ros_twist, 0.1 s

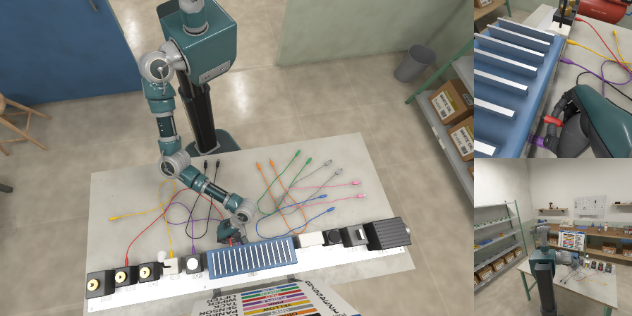R 610 -254 37, 43 -2 -90, -47 -86 -20, 2, tips 18 34 106, 18 57 108, 7 45 63, -10 43 56, -22 42 51. Base. Camera 684 -284 1142, -31 22 -92, 56 83 1

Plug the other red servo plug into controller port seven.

twist: {linear: {x: 0.000, y: 0.000, z: 0.000}, angular: {x: 0.00, y: 0.00, z: 0.00}}
gripper: {position: 0.000}
thumb: {thumb_x: -0.001, thumb_y: 0.014, thumb_z: -0.009}
index: {index_x: 0.008, index_y: -0.012, index_z: -0.011}
middle: {middle_x: 0.000, middle_y: 0.000, middle_z: 0.000}
ring: {ring_x: 0.000, ring_y: 0.000, ring_z: 0.000}
little: {little_x: 0.000, little_y: 0.000, little_z: 0.000}
cmd_vel: {linear: {x: 0.000, y: 0.000}, angular: {z: 0.00}}
